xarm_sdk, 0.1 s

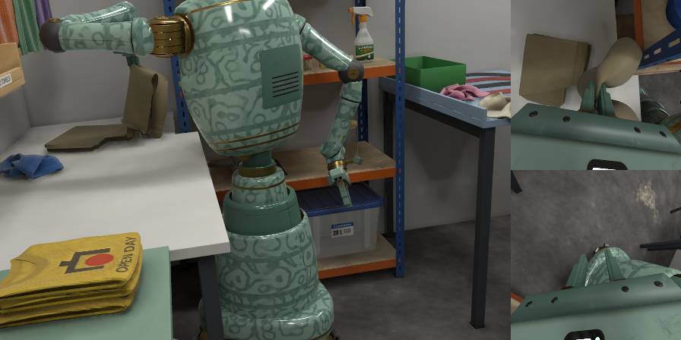R -157 -279 523, -52 34 -78, -30 79 54, 32. L 460 105 1038, 33 -28 -90, -80 -59 -12, 8. Base. Camera -1170 1187 1243, 67 -68 -31, -73 -68 -8
right.set_servo_cartesian([-157.2, -279.3, 523.4, 145.6, -18.1, -147.4])
right.set_gripper_position(250)
left.set_servo_cartesian([460.1, 105.1, 1038.0, -172.7, -24.6, -56.9])
left.set_gripper_position(58)
base.move(0.0, 0.0, 0.0)

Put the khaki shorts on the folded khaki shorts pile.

left.set_servo_cartesian([467.8, 109.3, 1026.7, -173.4, -24.8, -56.6])
left.set_gripper_position(38)
base.move(0.2, -0.1, 0.0)
